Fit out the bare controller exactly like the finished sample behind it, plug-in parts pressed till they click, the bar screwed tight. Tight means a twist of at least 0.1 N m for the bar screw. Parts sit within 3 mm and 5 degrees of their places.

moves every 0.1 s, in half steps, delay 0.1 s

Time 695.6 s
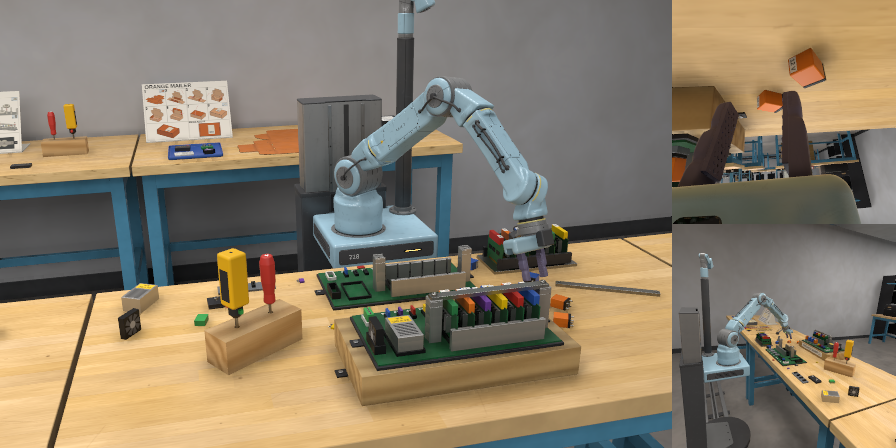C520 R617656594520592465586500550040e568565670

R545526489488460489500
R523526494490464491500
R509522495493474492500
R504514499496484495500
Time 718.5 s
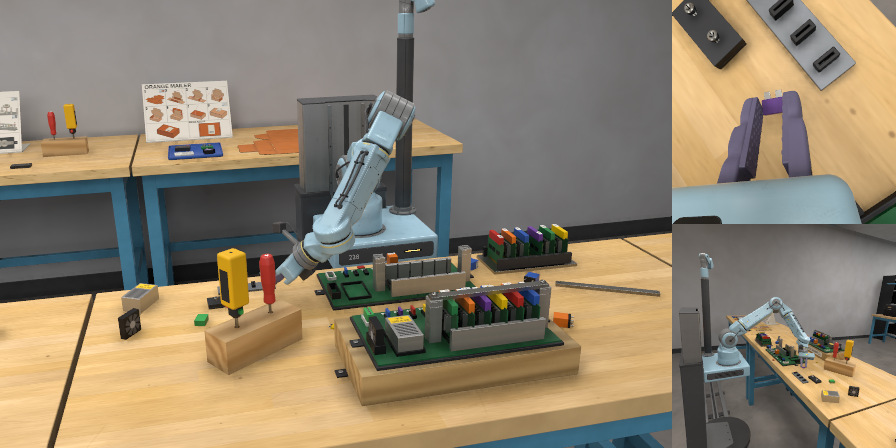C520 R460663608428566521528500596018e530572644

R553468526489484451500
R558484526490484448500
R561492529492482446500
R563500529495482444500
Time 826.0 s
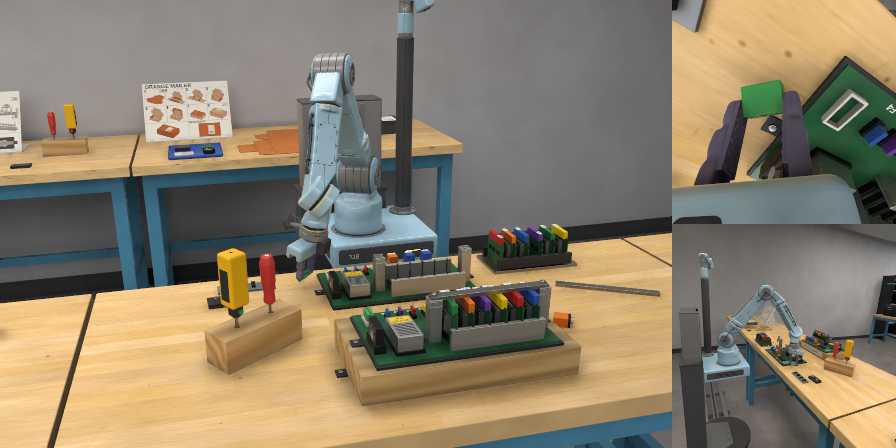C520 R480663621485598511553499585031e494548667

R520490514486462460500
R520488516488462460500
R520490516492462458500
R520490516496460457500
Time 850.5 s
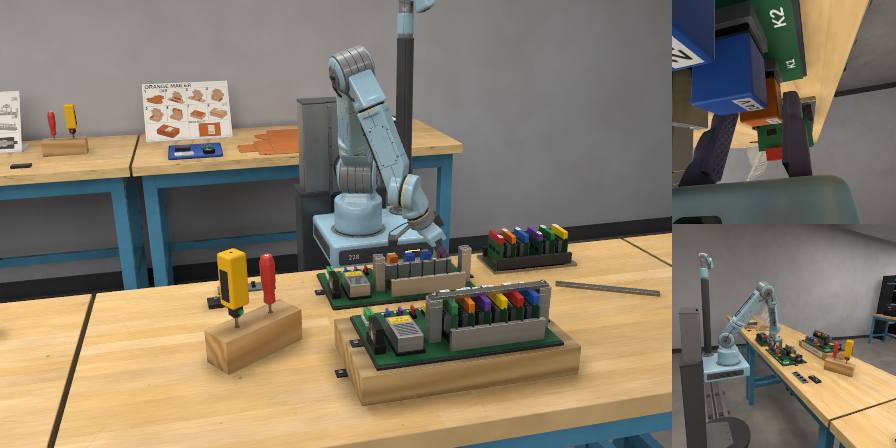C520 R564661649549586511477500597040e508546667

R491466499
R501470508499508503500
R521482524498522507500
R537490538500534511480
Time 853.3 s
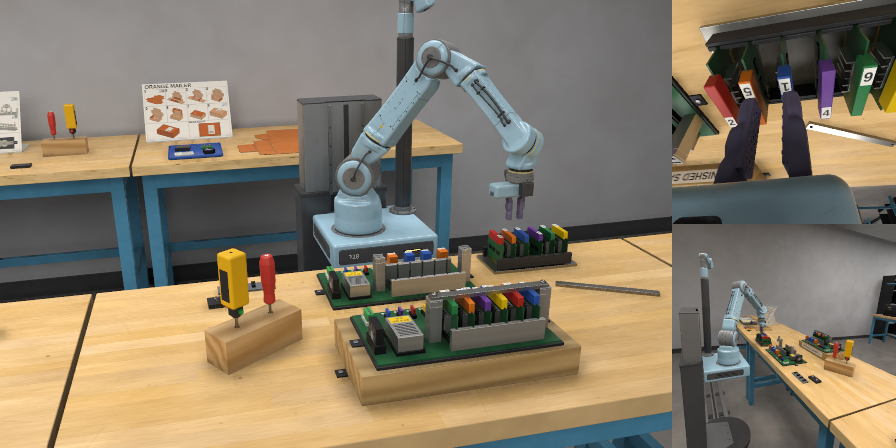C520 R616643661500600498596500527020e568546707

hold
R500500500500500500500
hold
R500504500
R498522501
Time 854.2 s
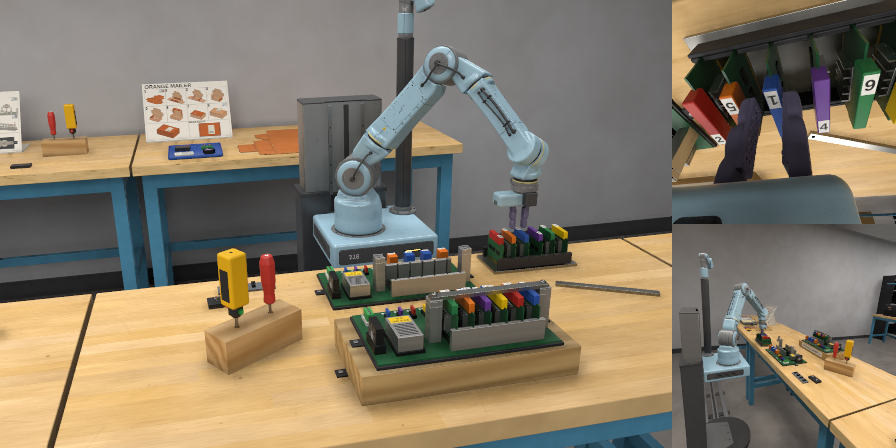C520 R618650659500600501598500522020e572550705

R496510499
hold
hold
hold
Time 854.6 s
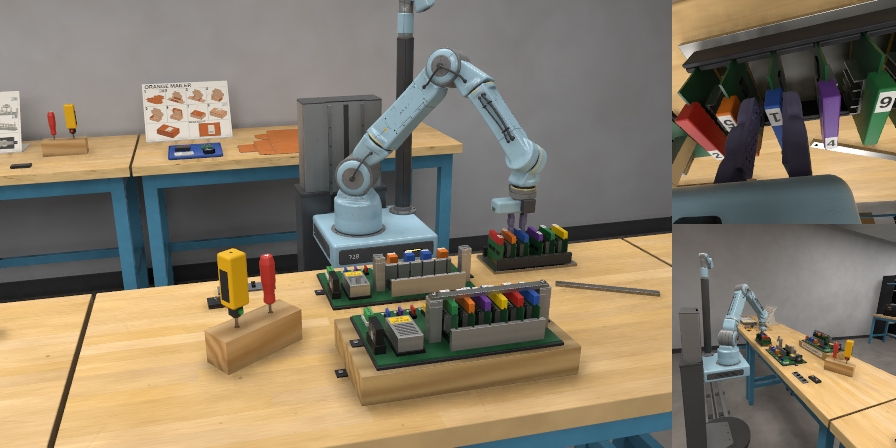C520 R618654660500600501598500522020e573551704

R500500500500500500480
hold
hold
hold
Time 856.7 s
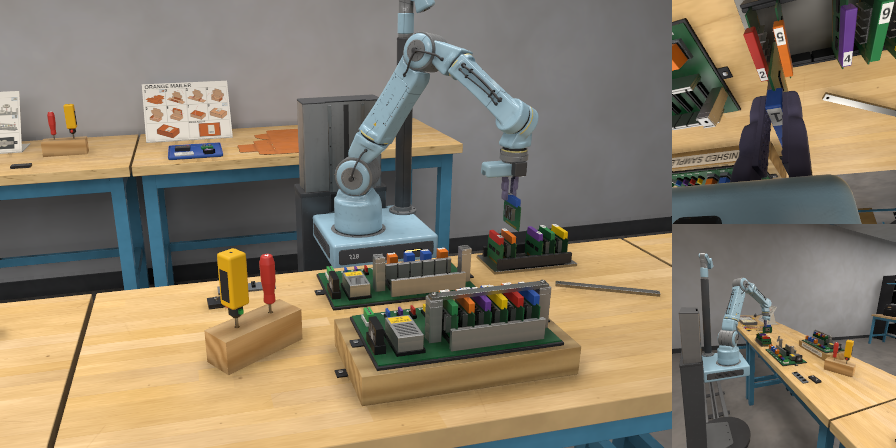C520 R609628653500600501598500522011e558540706

R412498442e473492482
R412500442
R412500442
R411502440498498501500
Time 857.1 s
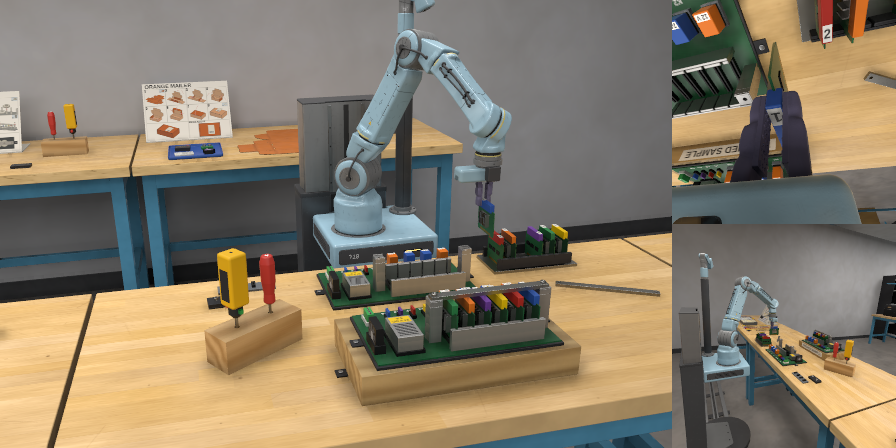C520 R587627639500600501598500522011e551538702

R417504444
R431510454
R450518467
R473534482
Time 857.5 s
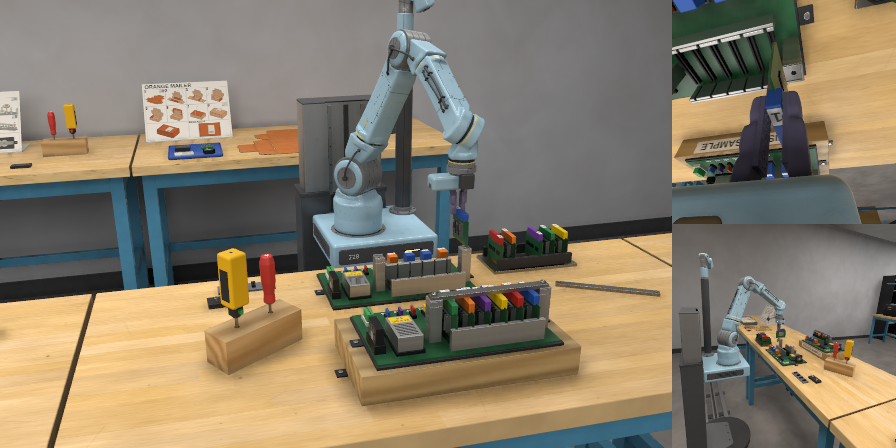C520 R571629628500600500597500523011e546538695

R487548492501500502500
R497546499
R500534500
R501520502
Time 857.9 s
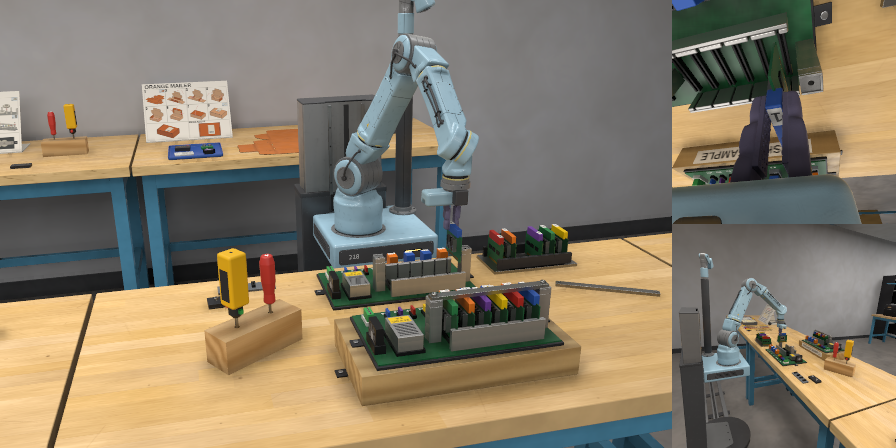C520 R568638626499600500597500523011e548541691

hold
hold
hold
R501506497
R501512497
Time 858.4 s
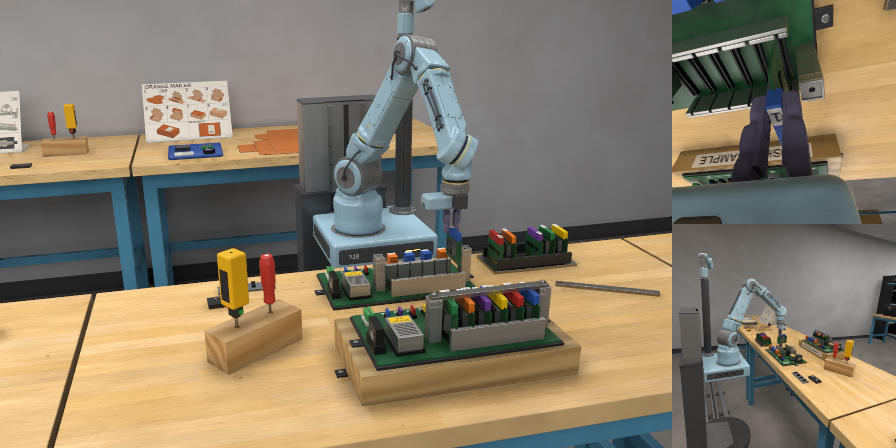C520 R568640626499600500597501523011e549541690

R502512499
R500510500
R500508500
R500508500
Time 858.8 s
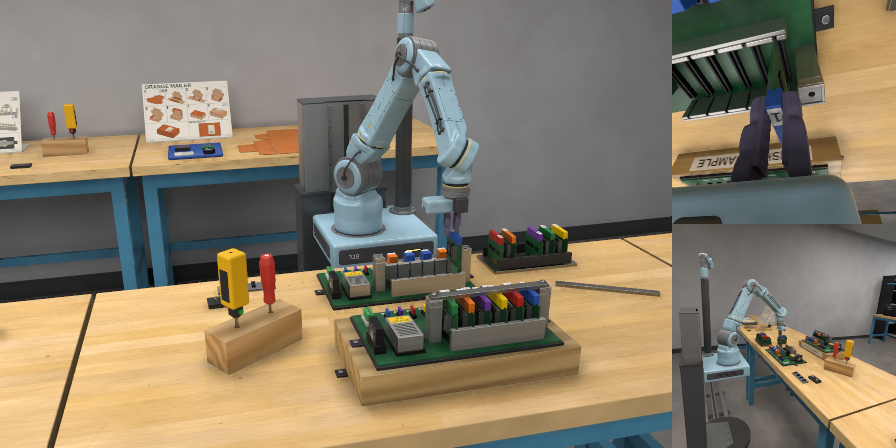C520 R568642626499600500597500523011e550542688

R500508500
R500508500
R500506500
hold
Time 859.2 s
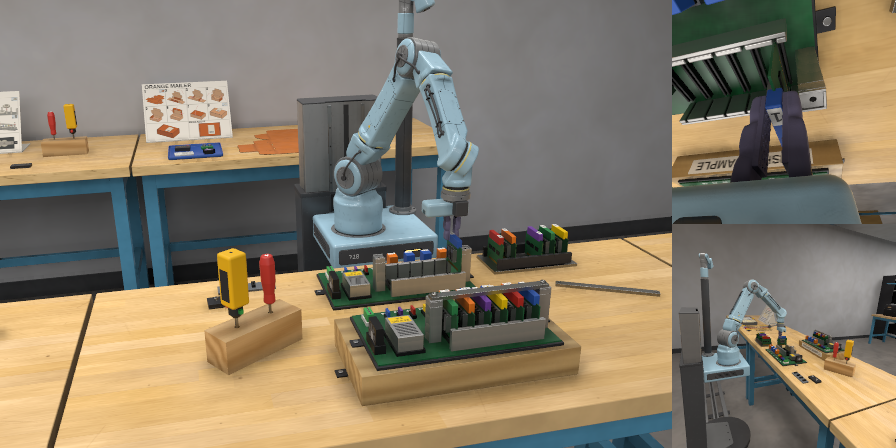C520 R568644626499600500597501523011e551543688

hold
R500510500
R500522500
R500526500
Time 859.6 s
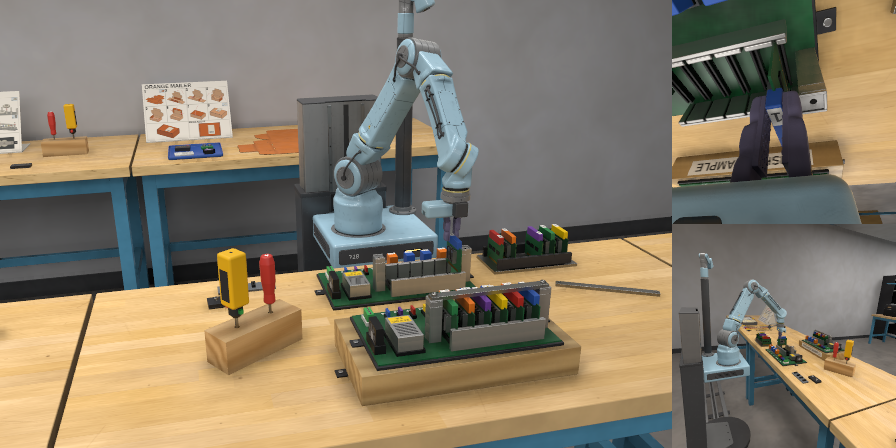C520 R568645626499600500597500523011e551543687

R500522500
R500516500
R500514500
R500512500
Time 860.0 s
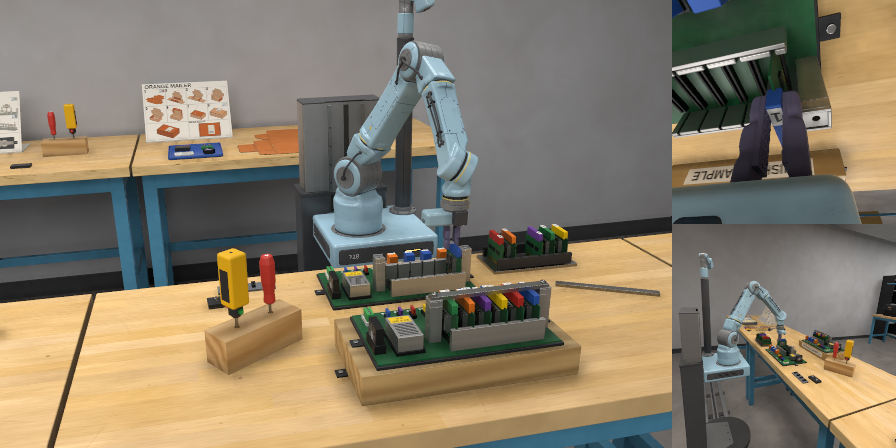C520 R568650626500600500597500523011e553545685

R500508500
R500508500
R501510497
R501512497
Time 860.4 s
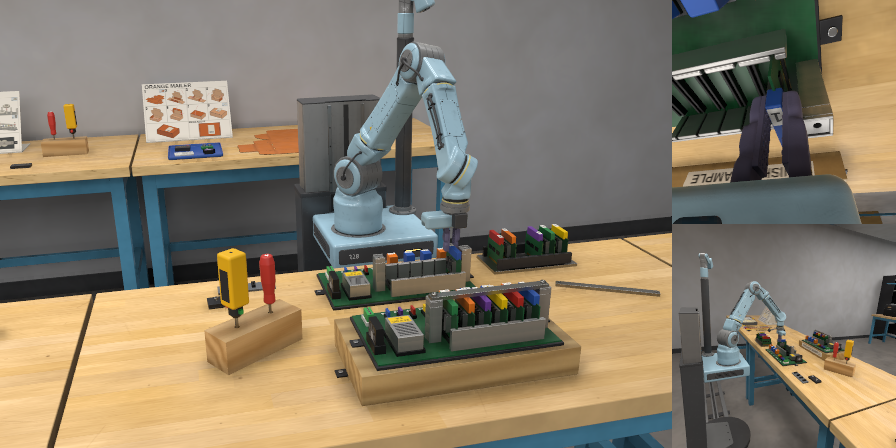C520 R568651626500600500597500523011e553546684

R501514497
R499516498
R499516498e511508494
R499514498
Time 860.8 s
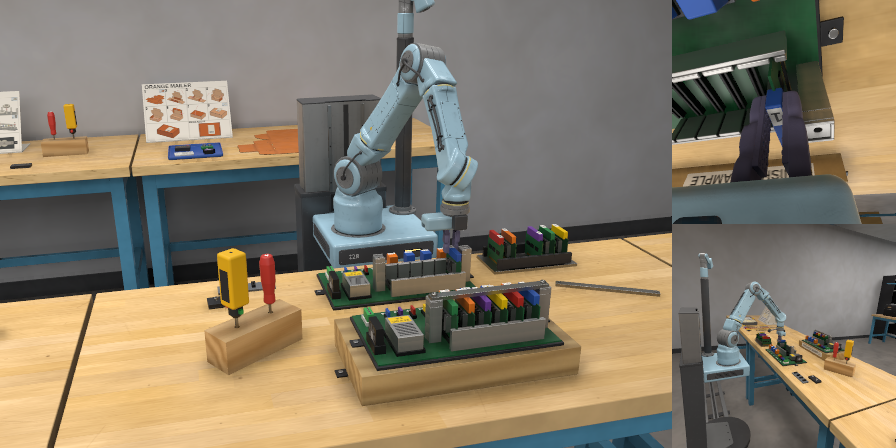C520 R568653626499600500597501523011e553546684

R501516497
hold
hold
R499510498
R499502498
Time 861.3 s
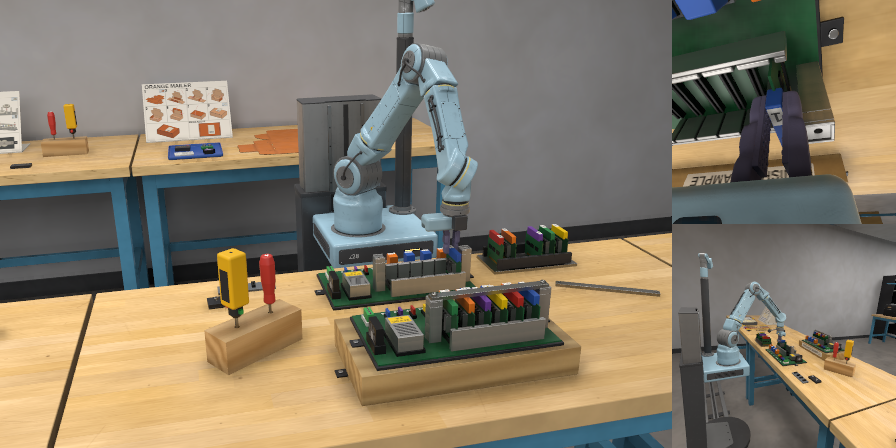C520 R568653626499600500597501523011e554546684

R499500498
hold
hold
R499500498502500499510
R499500498502500499509
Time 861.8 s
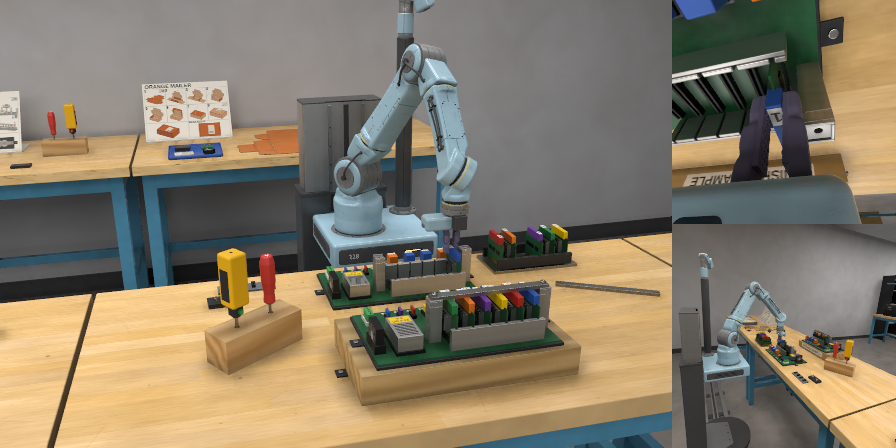C520 R568653626500600500597500523011e554546684

hold
R500500500
R503498501
R504494501
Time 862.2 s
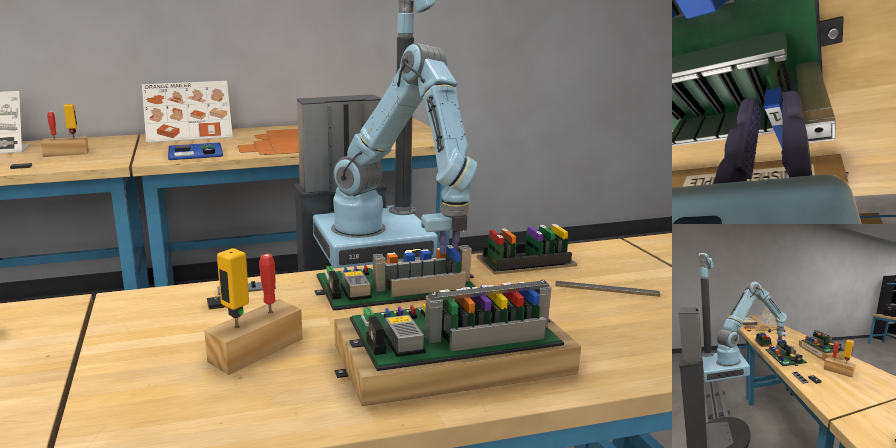C520 R568653626500600501597500523020e554546683

R504490501
R502484499
R500480500
R500476500
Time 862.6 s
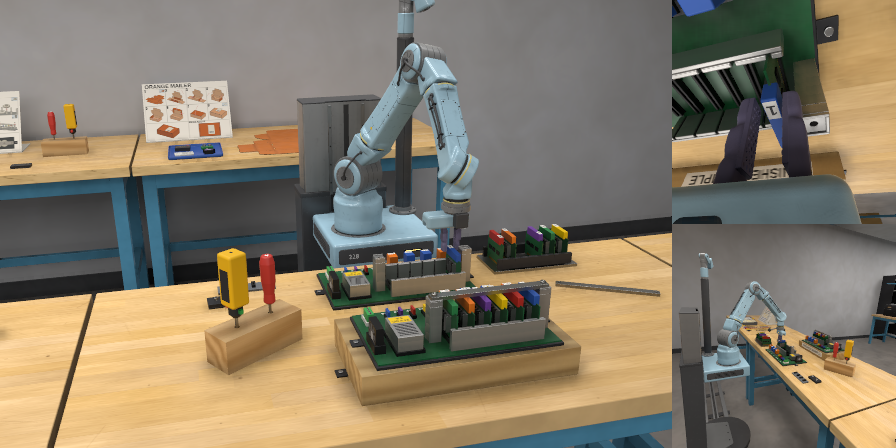C520 R569650626500600501597500523020e554546685

R507480514
R518488538503500501500
R531494559505502502500
R541496575507502502500
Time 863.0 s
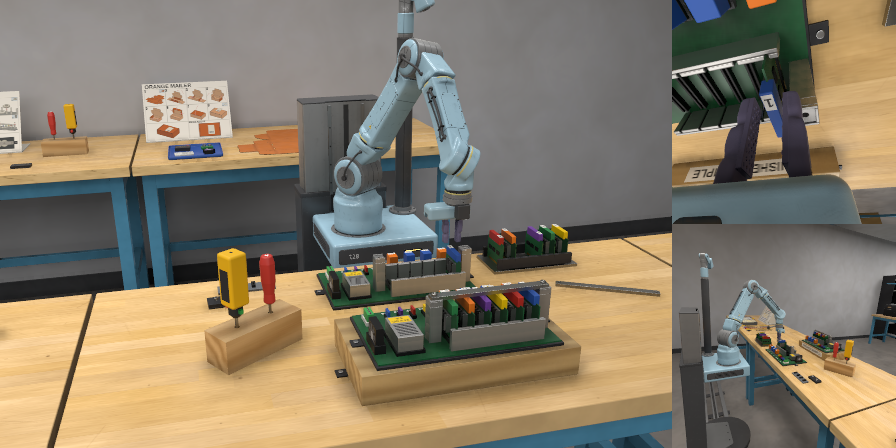C520 R571646630500600502597500523020e552543689

R550496582509500501500
R555494578509500501500
R564494567510500503500
R571494551510500503500
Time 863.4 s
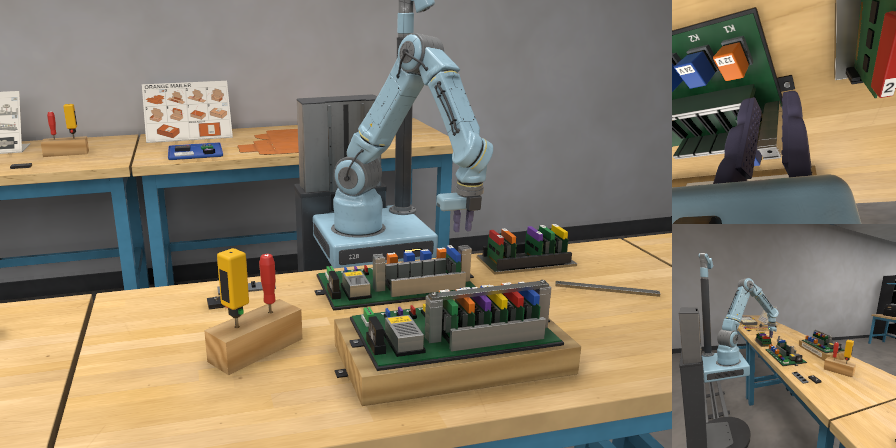C520 R581645647498600507598500522020e554541697

R576496531511502502500
R581494508511502500500
R581494495509500501500
R571496486509500501500e545536484
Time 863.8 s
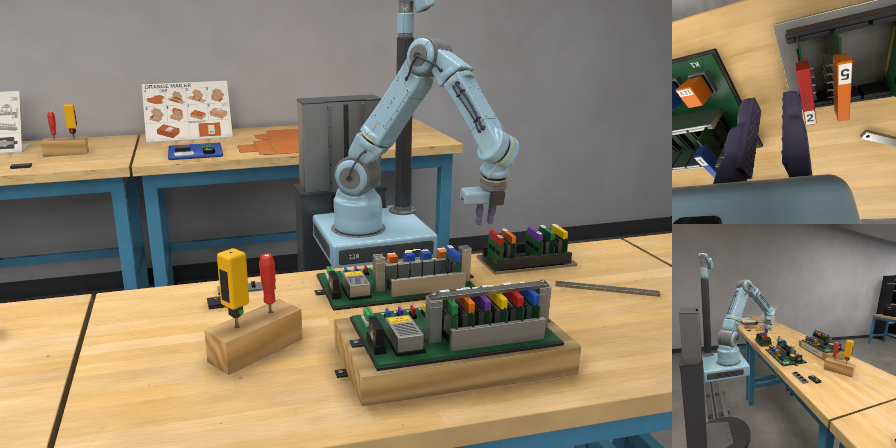C520 R597644654497599515598500521020e561544699

R555498483507500502500
R540498486504500501500
R523498492
hold
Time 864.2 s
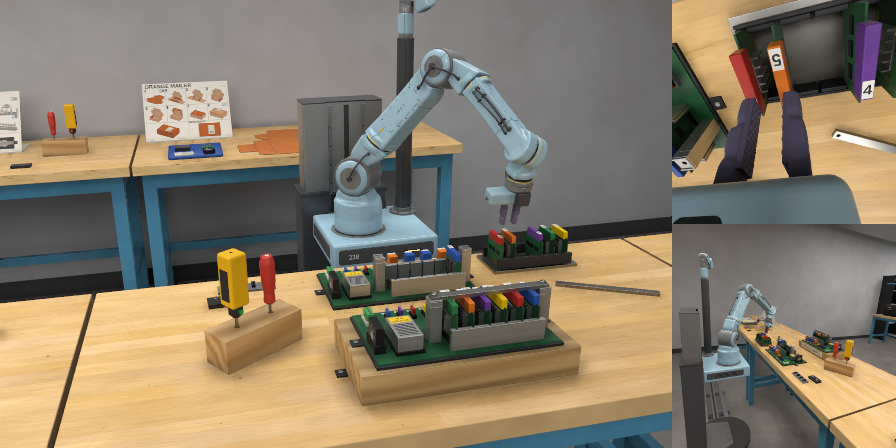C520 R610643651495598520598501521020e569551696

hold
hold
R498522505502500499500
R497542510504500501500
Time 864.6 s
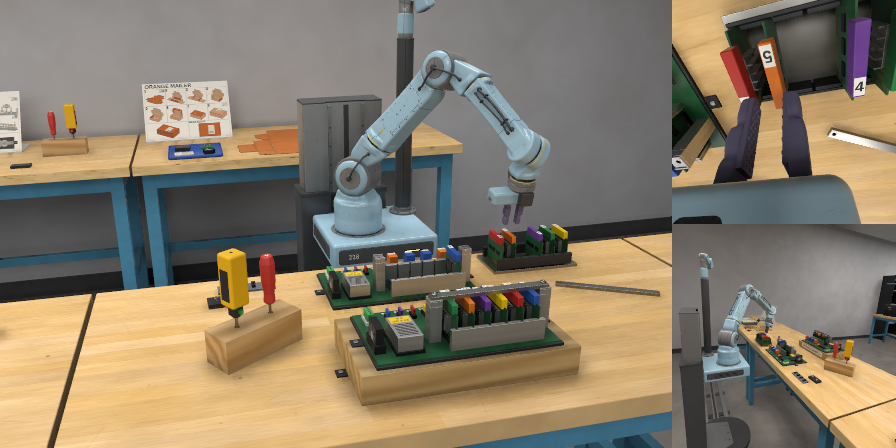C520 R611643651495598520598500521020e570551695

R497546510
R498538507
R495522504
R496510499
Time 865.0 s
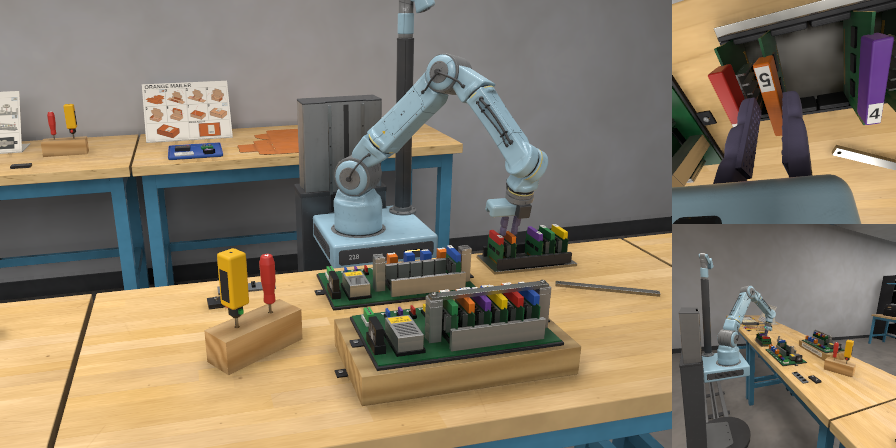C520 R611651652495597522598500521020e573554693

hold
hold
R500500500500500500480
hold
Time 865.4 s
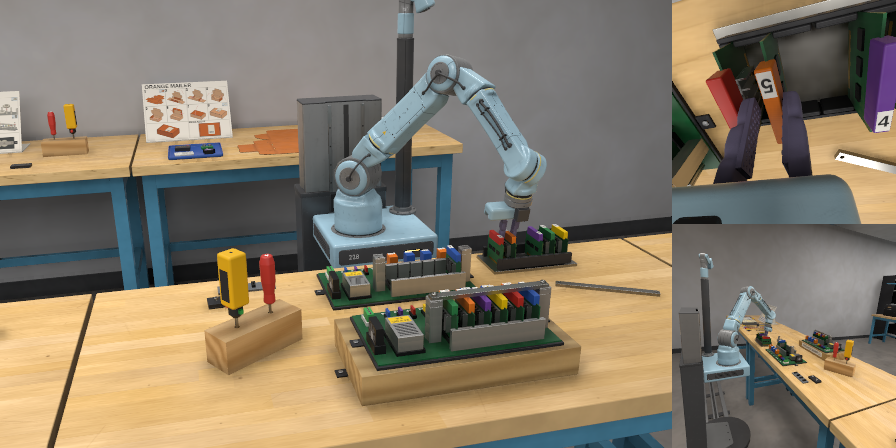C520 R610653653495597522598500521020e573554693

hold
hold
hold
hold
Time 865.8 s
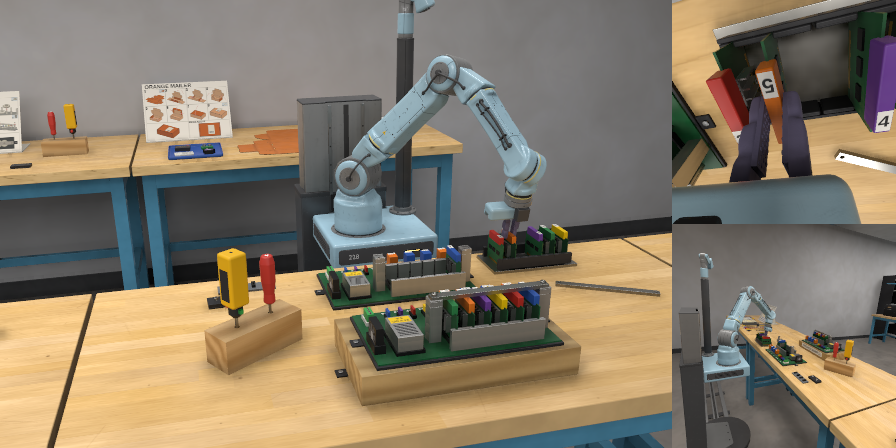C520 R610653653495597522598500521011e573554693

hold
hold
R500494500
R500484500
R500470500
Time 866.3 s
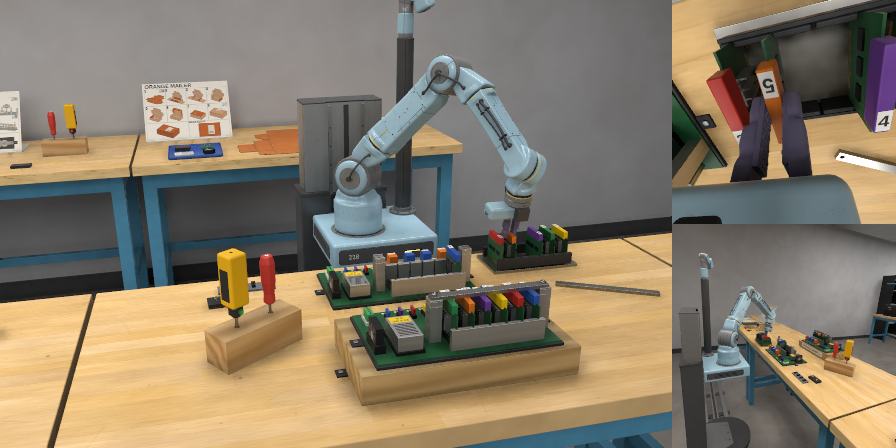C520 R610652653495597522598500521011e572554693

R500460500
R500446500
R500434500
R495428498
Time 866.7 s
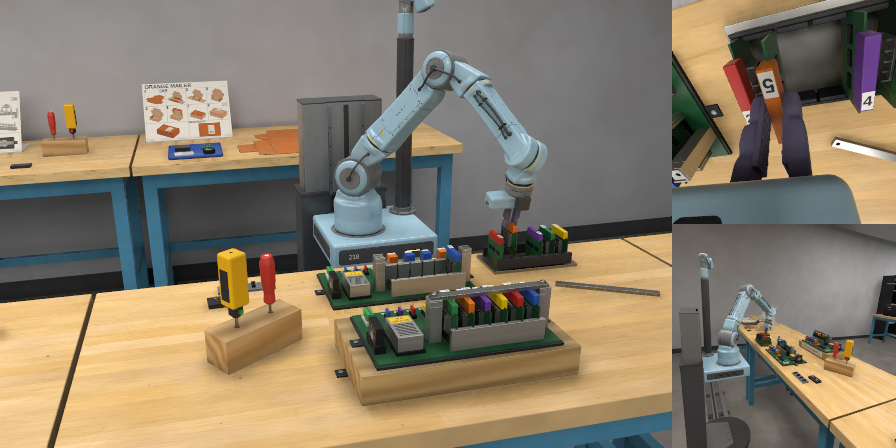C520 R610644653495597522598500521011e569551695

R489434493
R474448486
R458464477
R435478466
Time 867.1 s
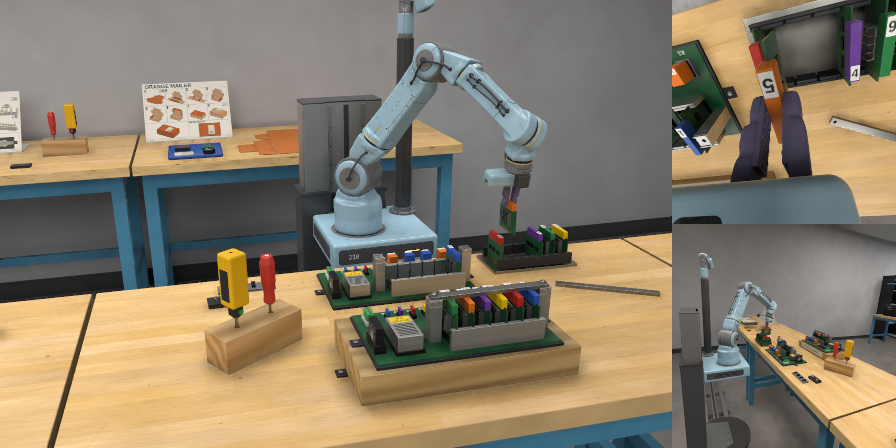C520 R607630651495598522598500521011e563546697

R417486457
R409492451e468488486
R409498451
R409500451498498501500
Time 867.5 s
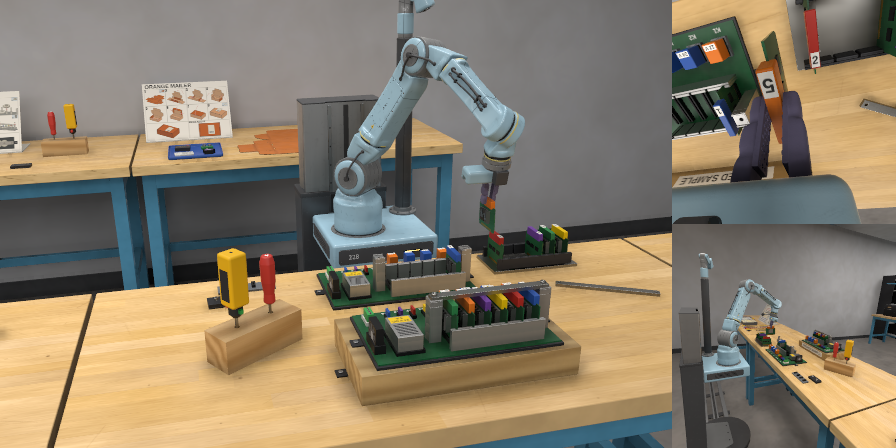C520 R591626642496597522598500521011e555542694

R406500450
R409500451
R408500449
R406498450
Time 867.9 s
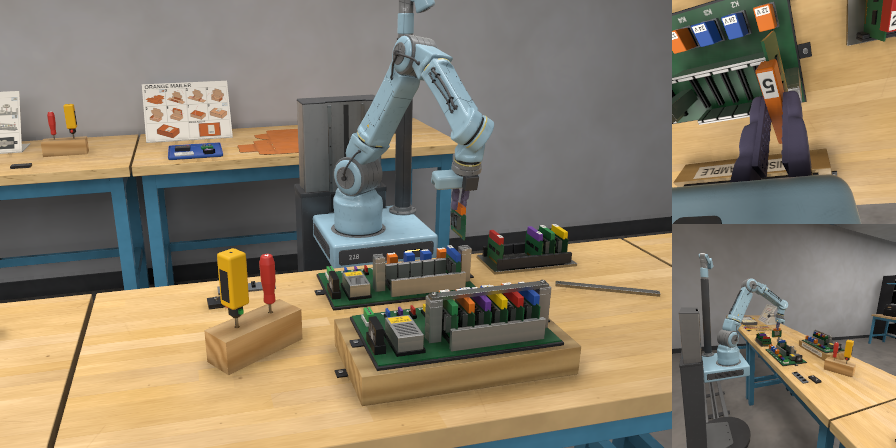C520 R571626631495598521598500522011e548541689

R409500451
R409502451498498501500
R412506454
R428512464e489512470
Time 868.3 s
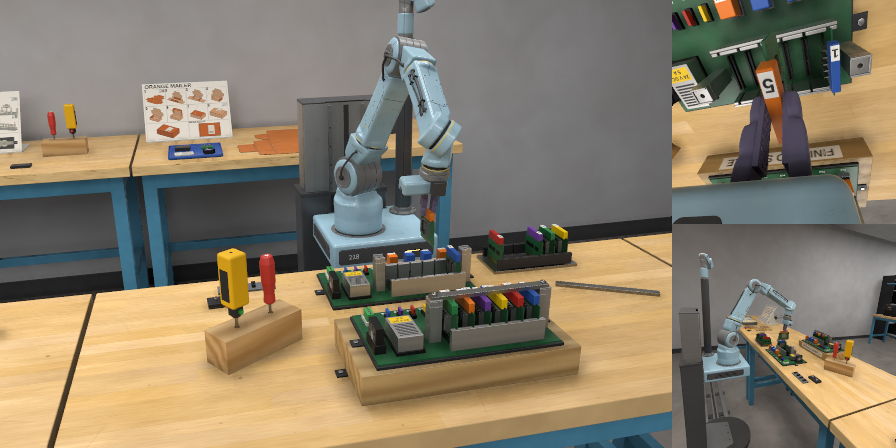C520 R551627620495598521597500523011e542542683

R448520472
R471534483
R487546494
R500544500
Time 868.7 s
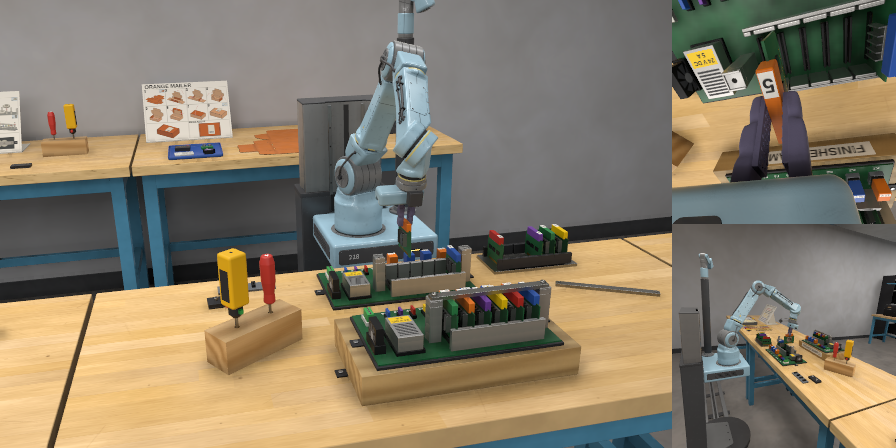C520 R538631614495598520597500523011e540545676

R502534499
R500518500
hold
R500500500
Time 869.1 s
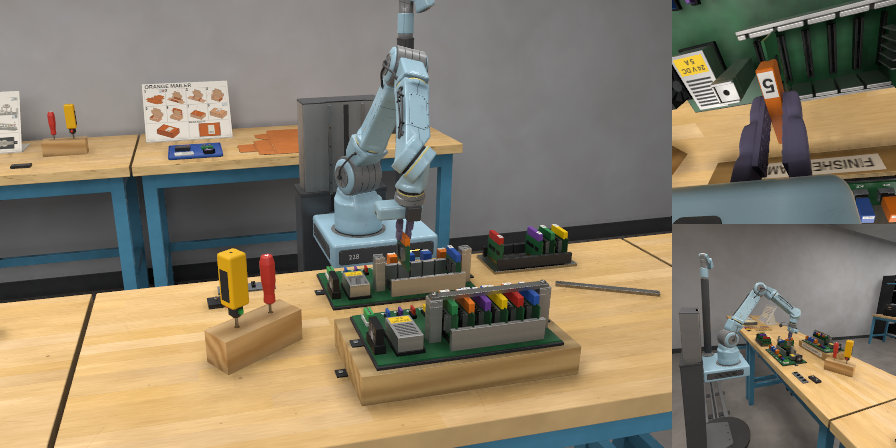C520 R538639614495598520597500523011e541547673

hold
hold
R500508500499500498500
R501516497501500497500
R499514498
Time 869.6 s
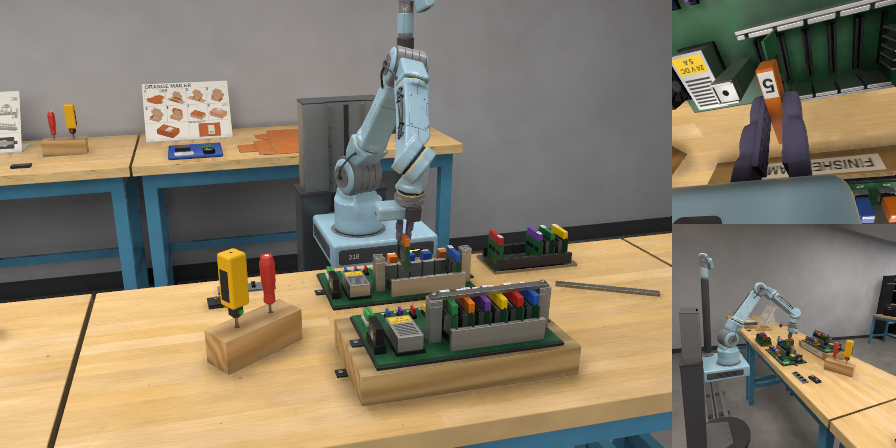C520 R538640614496598520597500523011e541547673

R500508500
R501506502
R502508499
R500510500
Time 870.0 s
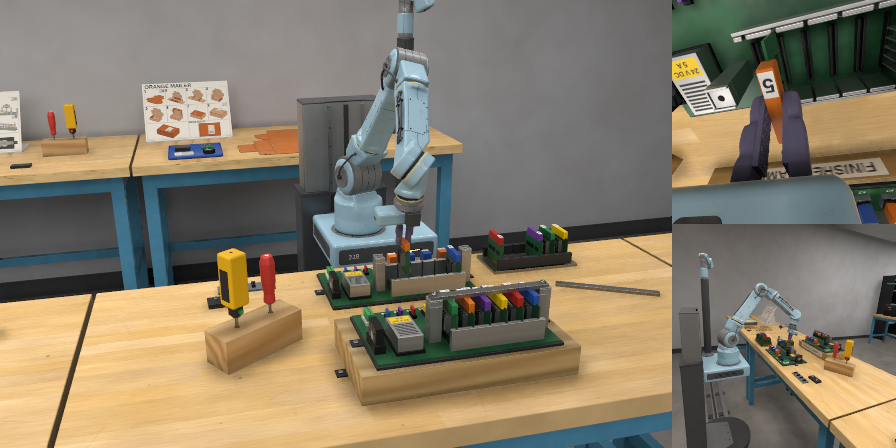C520 R538642613496598521597499523011e542548672

R500510500
hold
hold
hold
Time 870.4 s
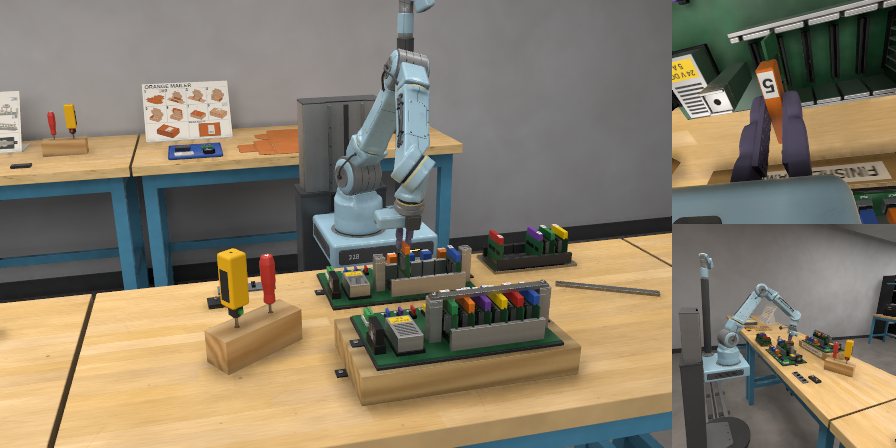C520 R538644613496598521597499523011e542549671

R500510500
R500522500
R502526499
R502522499
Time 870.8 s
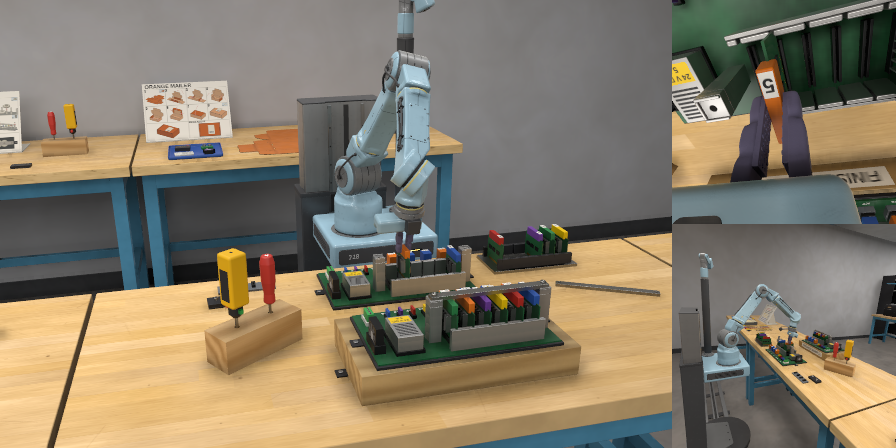C520 R538647613496598521597499523011e542550670

R500518500
R499516498
R499512498
R501508497
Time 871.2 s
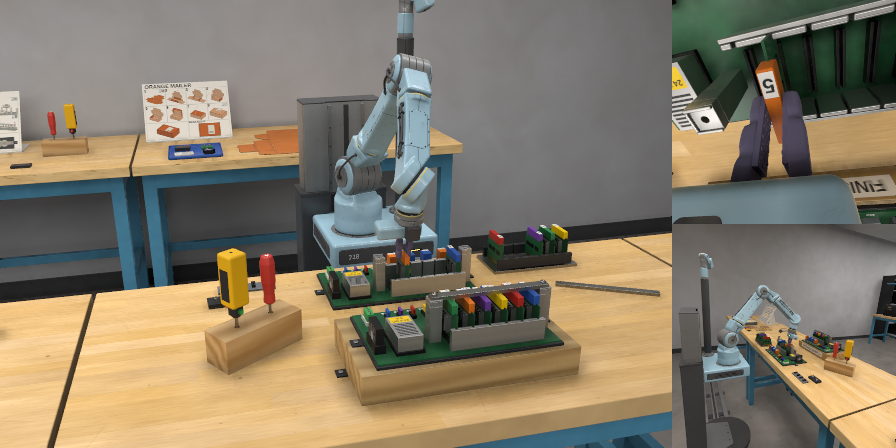C520 R538651614496598521597499523011e543552668

R502510499
R502512499
R501512497
R501514497
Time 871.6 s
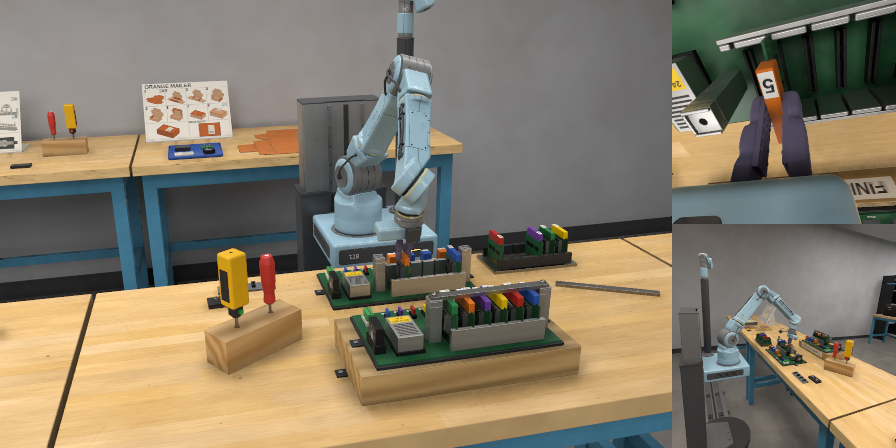C520 R538651614496598521597500523011e543552667

R501516497
R502514499
R502516499
R501520497
hold
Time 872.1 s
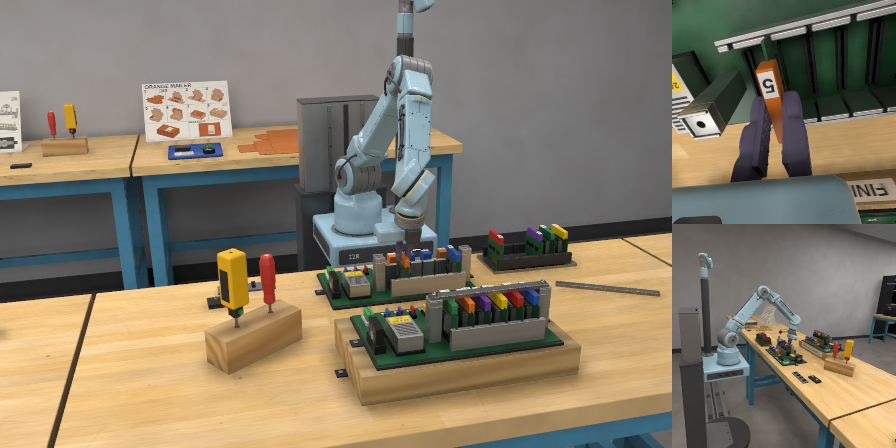C520 R538652614496598521597500523011e544552667

R501518497
R501512497
R502504499
hold
